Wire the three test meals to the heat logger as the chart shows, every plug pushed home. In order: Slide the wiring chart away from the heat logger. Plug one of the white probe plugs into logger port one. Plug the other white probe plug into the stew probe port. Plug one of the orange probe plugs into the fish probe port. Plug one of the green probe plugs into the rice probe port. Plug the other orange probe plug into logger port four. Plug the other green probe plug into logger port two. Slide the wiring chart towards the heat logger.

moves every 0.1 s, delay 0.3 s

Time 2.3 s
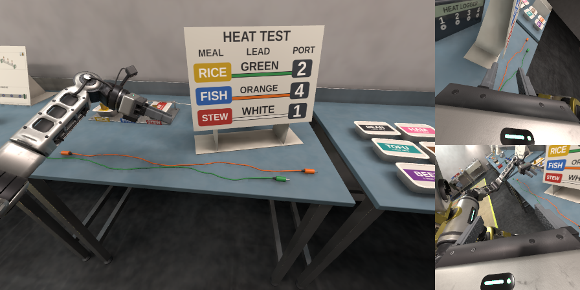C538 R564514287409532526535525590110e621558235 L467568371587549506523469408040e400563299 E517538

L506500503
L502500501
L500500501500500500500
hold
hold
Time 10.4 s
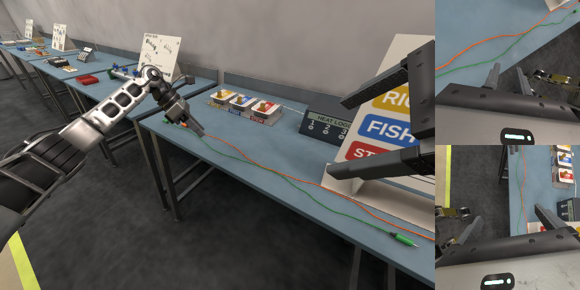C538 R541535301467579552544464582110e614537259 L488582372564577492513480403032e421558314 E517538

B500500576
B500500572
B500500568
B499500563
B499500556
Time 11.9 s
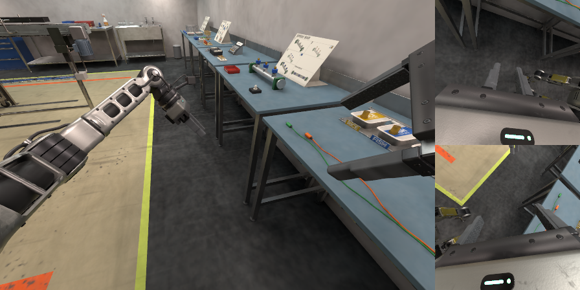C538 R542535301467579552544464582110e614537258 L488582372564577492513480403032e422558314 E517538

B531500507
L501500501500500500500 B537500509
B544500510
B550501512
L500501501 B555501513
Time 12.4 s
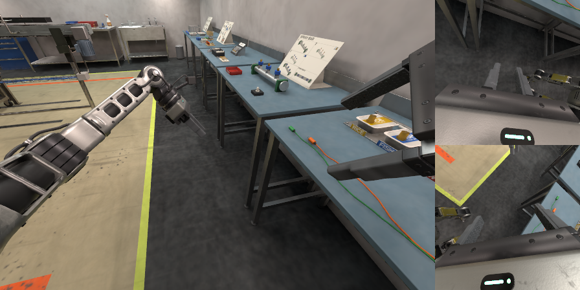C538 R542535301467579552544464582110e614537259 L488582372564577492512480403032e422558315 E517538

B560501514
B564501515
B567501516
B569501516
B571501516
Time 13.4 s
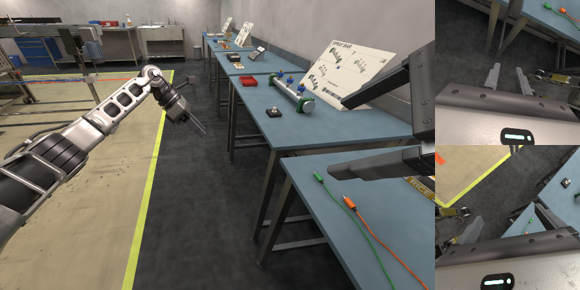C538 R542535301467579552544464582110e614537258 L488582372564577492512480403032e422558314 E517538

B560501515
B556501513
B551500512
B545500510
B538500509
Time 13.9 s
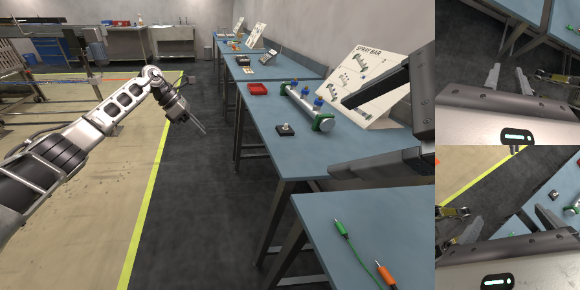C538 R542535301467579552544464582110e614537258 L488582372564577492512480403032e422558314 E517538

B531500507
B523500506
B516500504
B508500502
hold
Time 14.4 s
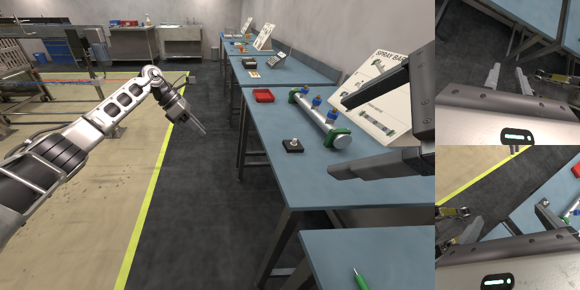C538 R542535301467579552544464582110e614537258 L488582372564577492512480403032e422558314 E517538

hold
E498500
E485500
E461500
E431500
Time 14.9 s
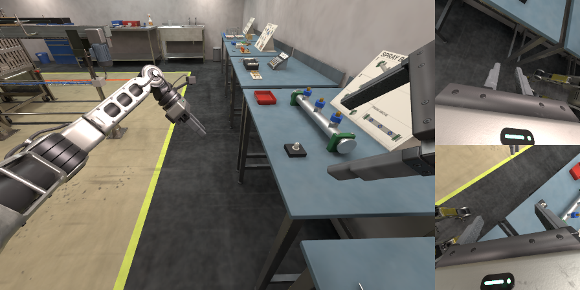C538 R542535301467579552544464582110e614537259 L489582372564577492512480403032e422558315 E517538

E401500
E375500
E355500
E342500
E337500
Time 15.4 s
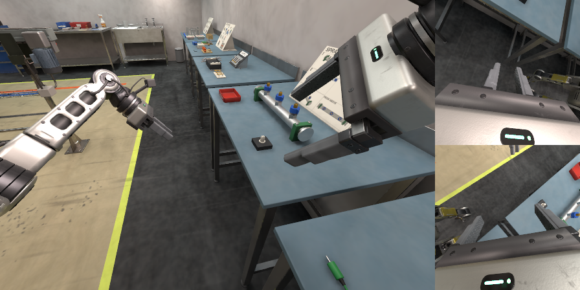C538 R523535309455579542523464591110e604537285 L454582365564577508535480409032e404558293 E503538

E340500
E351500
E369500
E394500
E425500
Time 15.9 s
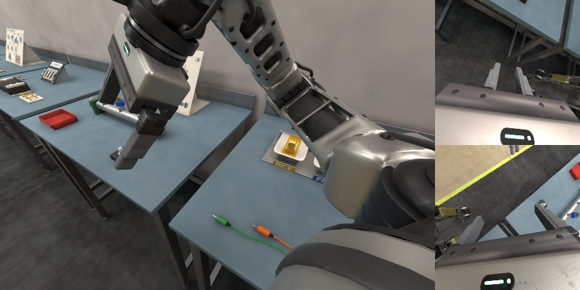C538 R457535300438579495448464578110e529537344 L369582288537577552591480465032e388558201 E456538

E457500
hold
hold
hold
hold
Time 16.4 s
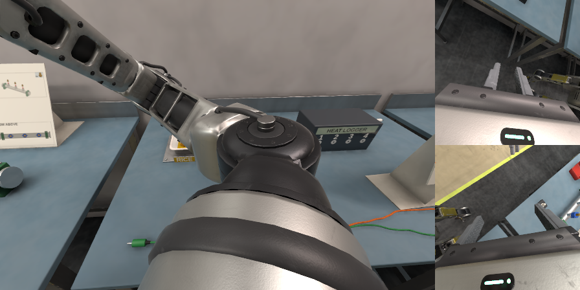C538 R426535268450579464415464540110e465537342 L358582211504577564596480517032e419558147 E424538

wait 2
R501500505498500500500
R502500511496500499460
R503501521493501499460
R504503530489502498460
R506505540487502498470
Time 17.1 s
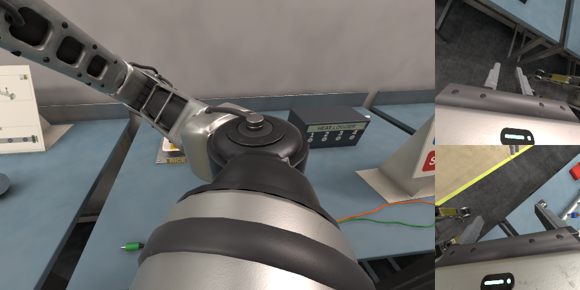C538 R426535267451578462414465538110e463538342 L358582207503577564596480520032e421558146 E423538

R507506546487501497500
R506508549488501497500
R505510549490502496500
R505511550493502496500
R505513550495501496500e547490504
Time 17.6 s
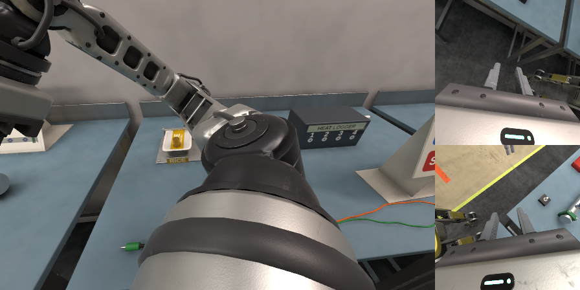C538 R428537284453571448414476546040e487547354 L358582207503577564596480520032e421558145 E423538

R505514551498502496500e535491501
R504516551500503495500e521500499
R505517551502504495500e510513497
R506518552503506496500e505519496
R508519552504509497500
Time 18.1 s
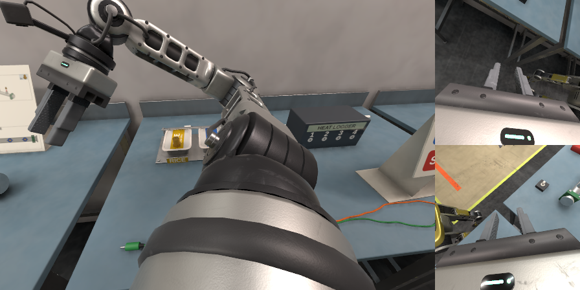C538 R431542312455567441415488551040e515544358 L358582207503577564596480520032e421558145 E423538

R510519551504511498500
R512519550503513498500
R514520550502515498500
R516521549502516499500
R519522548500517499500e513517490
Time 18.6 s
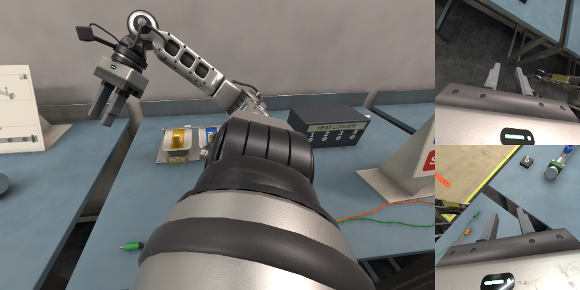C538 R435551339451572450422490561040e519554356 L358582207503577564596480520032e421558145 E423538

R521522546499517499500e517511491
R522522546499517498500
R523523545498517498500
R523524544497516498500
R525525542497515498500
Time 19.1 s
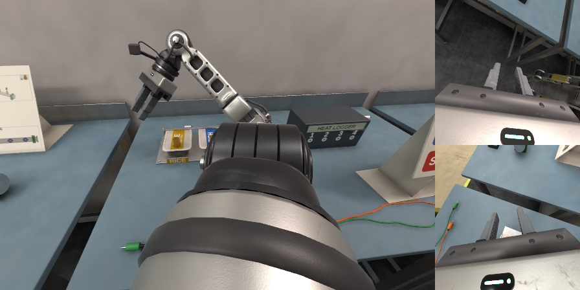C538 R444561366440572466442490581040e525564351 L358582207503577564596480520032e421558145 E423538

R526526542498514498500
R526527541498513498500
R526527540498512497500
R527527540498512497500
R527526539498511497500
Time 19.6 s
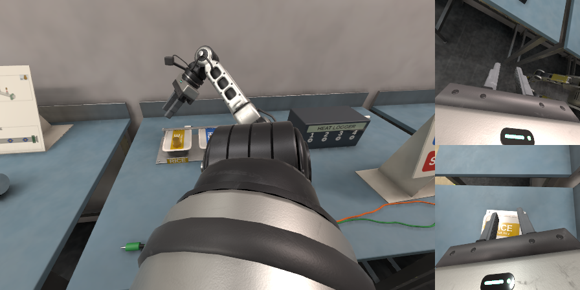C538 R458573389434573481467494594040e529568348 L358582207503577564596480520032e421558145 E423538

R525524534498509497500
R521521528499507496500
R514516519499505497500
R509510512499503498500
R504505506500502499500
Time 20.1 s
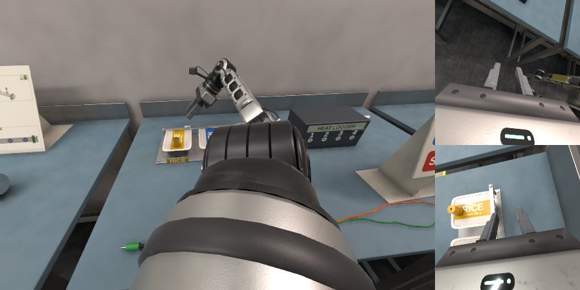C538 R472586410434575491485499599040e530564349 L358582207503577564596480520032e421558145 E423538

hold
hold
hold
hold
hold
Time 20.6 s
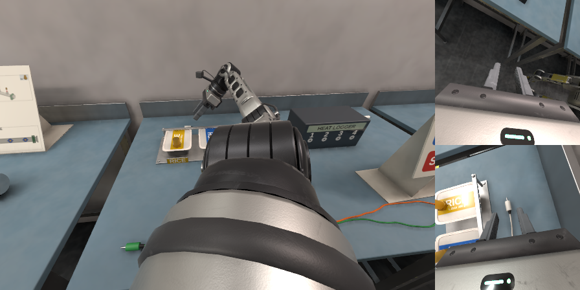C538 R476590416436576494491500600040e529561351 L358582207503577564596480520032e421558145 E423538

R499501500
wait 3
R497503500
R494506500500500500492
R489512499
R486517498500499500489
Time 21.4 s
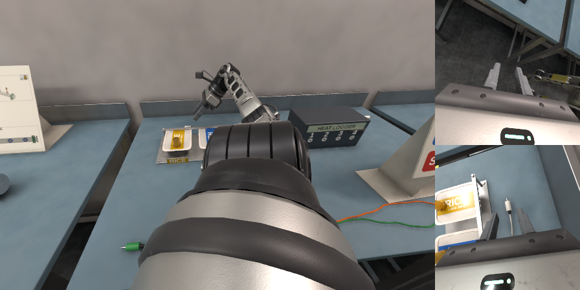C538 R476591416436576494491500600040e529562351 L358582207503577564596480520032e421558145 E423538

R485519499
R487518499
R492517499
R496514500
R498510500
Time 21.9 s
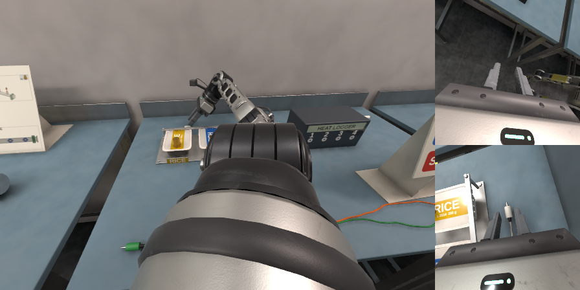C538 R470598416436577493490500599029e526563351 L358582207503577564596480520032e421558145 E423538

R499506500
hold
hold
hold
R500501500500500500471
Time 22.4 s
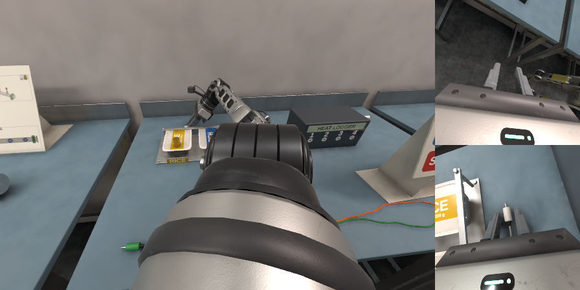C538 R467604416436576493490500599029e524565350 L358582207503577564596480520032e421558146 E423538

hold
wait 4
R500497500
R499492500
R496484499e499499501
R491478497500499500500
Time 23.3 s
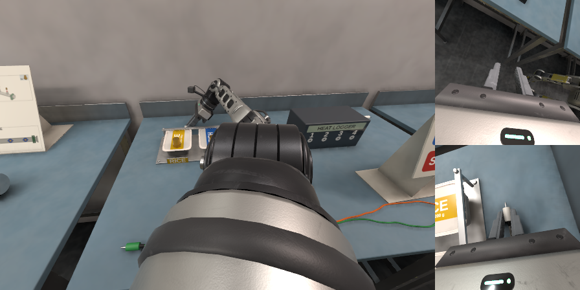C538 R468604416436576494490500599014e524565350 L358582207503577564596480520032e421558146 E423538

R481475492500498500500
R472473488501497501500
R463475483501495501500
R457478478500494501500
R455482474499494500500
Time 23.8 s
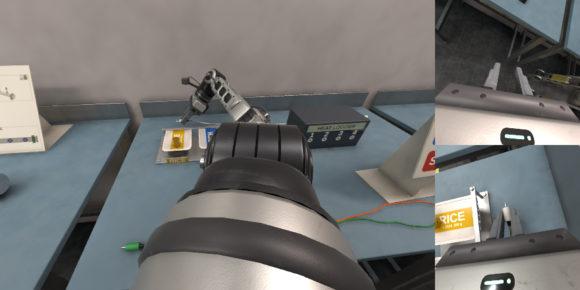C538 R462594413436577493488500599014e523564351 L358582207503577564596480520032e421558145 E423538

R455486471499494500500
R455488469500495501500e483502501
R455490468500496501500e480505500
R455492466499496501500e478505499
R456494465499497501500
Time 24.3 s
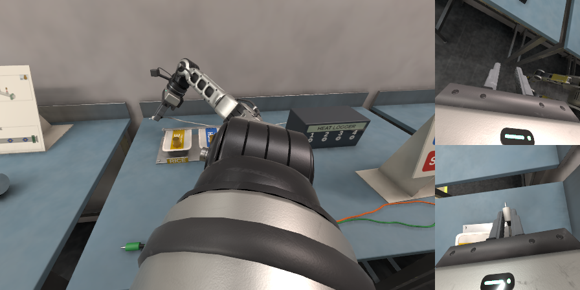C538 R438584400437577486478500597014e517561353 L358582207503577564596480520032e421558145 E423538

R456495466500498501500
R456495466500498500500
R457496465500498500500
R457497465500498500500
R457498465500497500500e463506488
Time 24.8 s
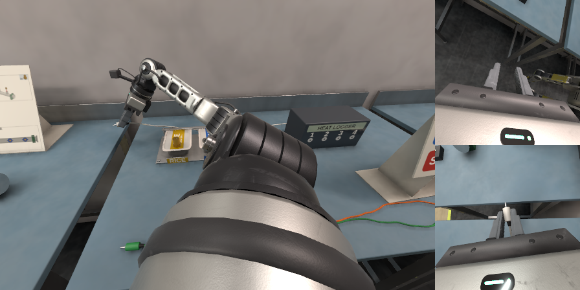C538 R414580382438576482472500596014e505563353 L358582207503577564596480520032e421558145 E423538

R457498465500497500500
R456499465500497500500
R457500465500497500500
R457501465500496500500
R458502465500495500500
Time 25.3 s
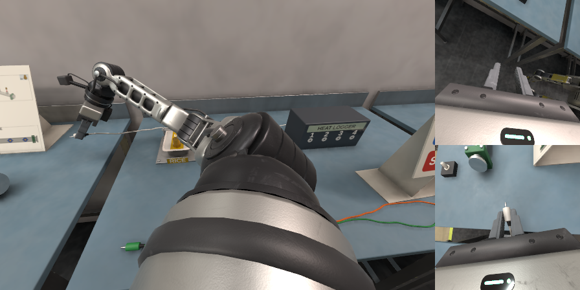C538 R391579363439577479467500595014e487565348 L358582207503577564596480520032e421558145 E423538

R462502468500495501500
R468502473500496501500
R477501481500497501500
R486500488
R494500495
